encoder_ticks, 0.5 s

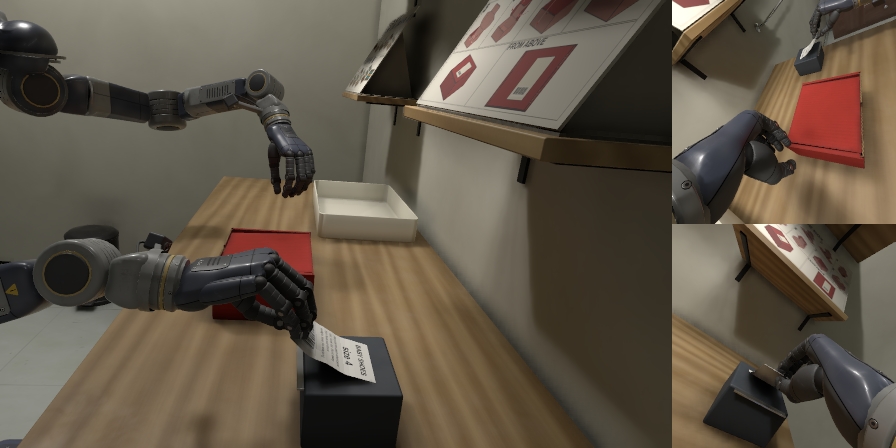R joints 70 31 -71 100 11 -26 19, 618 -290 930, 73 0 -68, 68 0 73, 0, tips 15 40 123, 21 52 125, 4 52 124, -13 49 121, -28 50 109. L joints 45 83 -73 73 99 -70 -27, 584 174 972, -3 -9 -100, -61 79 -5, 21, tips 15 -29 125, 21 -64 126, 4 -65 125, -12 -66 121, -27 -68 109. Torso joints 517. Base. Camera 599 -745 1193, 11 95 -30, 99 -9 9
2844,2402,1245,3189,2172,1750,2266,0,15,40,123,21,52,125,4,52,124,-13,49,121,-28,50,109,2561,2993,1220,2883,3179,1253,1743,21,15,-29,125,21,-64,126,4,-65,125,-12,-66,121,-27,-68,109,517,0,0,2048

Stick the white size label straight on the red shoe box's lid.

2754,2472,1314,3237,2155,1634,2337,0,16,47,121,21,47,123,4,49,123,-12,49,121,-28,50,109,2562,2993,1220,2883,3180,1253,1742,20,14,-29,125,21,-64,126,4,-65,125,-12,-66,121,-28,-67,109,516,0,0,2048
